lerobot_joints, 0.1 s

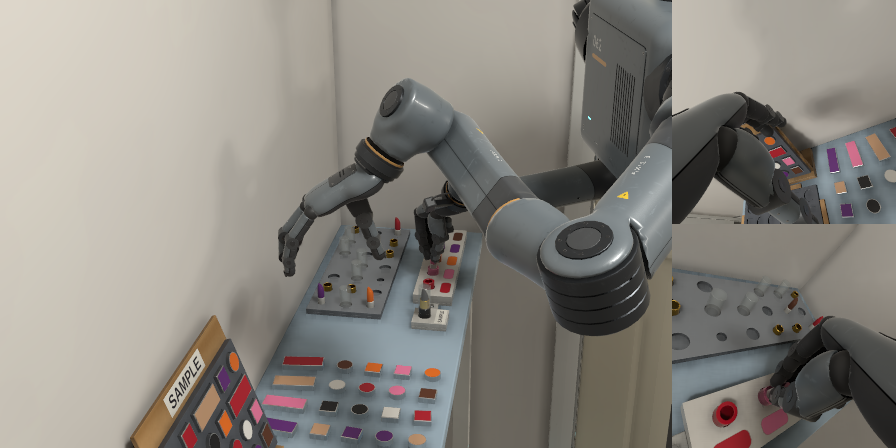R joints -35 17 -18 125 -30 -82 84, 316 -343 51, 0 0 -100, 40 -92 0, 0, tips 18 38 123, 24 52 123, 6 56 124, -14 43 57. L joints 49 54 -58 131 34 -90 79, 513 76 273, 0 0 -100, -100 0 0, 96, tips 17 13 122, 29 -106 123, 6 -107 125, -18 -107 121. Torso joints 822. Base. Camera 552 1168 821, -4 -91 -42, -100 6 -4
{"right_j1.pos": -35.0, "right_j2.pos": 16.6, "right_j3.pos": -17.5, "right_j4.pos": 125.2, "right_j5.pos": -30.5, "right_j6.pos": -82.0, "right_j7.pos": 83.7, "right_grip.pos": 0, "right_thumb_x.pos": 17.7, "right_thumb_y.pos": 37.7, "right_thumb_z.pos": 123.2, "right_index_x.pos": 23.9, "right_index_y.pos": 51.8, "right_index_z.pos": 123.5, "right_middle_x.pos": 5.6, "right_middle_y.pos": 56.5, "right_middle_z.pos": 124.3, "right_ring_x.pos": -13.6, "right_ring_y.pos": 42.9, "right_ring_z.pos": 56.7, "left_j1.pos": 48.8, "left_j2.pos": 54.1, "left_j3.pos": -57.8, "left_j4.pos": 131.4, "left_j5.pos": 33.8, "left_j6.pos": -89.9, "left_j7.pos": 79.0, "left_grip.pos": 100, "left_thumb_x.pos": 16.9, "left_thumb_y.pos": 12.6, "left_thumb_z.pos": 122.0, "left_index_x.pos": 29.1, "left_index_y.pos": -106.0, "left_index_z.pos": 123.5, "left_middle_x.pos": 5.6, "left_middle_y.pos": -106.9, "left_middle_z.pos": 124.6, "left_ring_x.pos": -18.0, "left_ring_y.pos": -107.0, "left_ring_z.pos": 121.0, "t1.pos": 822.1, "forward.pos": 0.0, "left.pos": 0.0, "turn_left.pos": 0.0}

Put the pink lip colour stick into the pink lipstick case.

{"right_j1.pos": -34.9, "right_j2.pos": 16.7, "right_j3.pos": -17.6, "right_j4.pos": 126.6, "right_j5.pos": -30.1, "right_j6.pos": -83.4, "right_j7.pos": 83.0, "right_grip.pos": 0, "right_thumb_x.pos": 17.1, "right_thumb_y.pos": 48.0, "right_thumb_z.pos": 119.8, "right_index_x.pos": 24.0, "right_index_y.pos": 49.6, "right_index_z.pos": 122.6, "right_middle_x.pos": 5.6, "right_middle_y.pos": 49.4, "right_middle_z.pos": 121.6, "right_ring_x.pos": -13.5, "right_ring_y.pos": 43.0, "right_ring_z.pos": 56.7, "left_j1.pos": 48.7, "left_j2.pos": 54.3, "left_j3.pos": -57.7, "left_j4.pos": 131.6, "left_j5.pos": 33.8, "left_j6.pos": -89.8, "left_j7.pos": 79.0, "left_grip.pos": 100, "left_thumb_x.pos": 16.8, "left_thumb_y.pos": 12.6, "left_thumb_z.pos": 122.0, "left_index_x.pos": 29.1, "left_index_y.pos": -106.0, "left_index_z.pos": 123.5, "left_middle_x.pos": 5.6, "left_middle_y.pos": -106.9, "left_middle_z.pos": 124.6, "left_ring_x.pos": -18.0, "left_ring_y.pos": -107.0, "left_ring_z.pos": 121.0, "t1.pos": 822.2, "forward.pos": 0.0, "left.pos": 0.0, "turn_left.pos": 0.0}
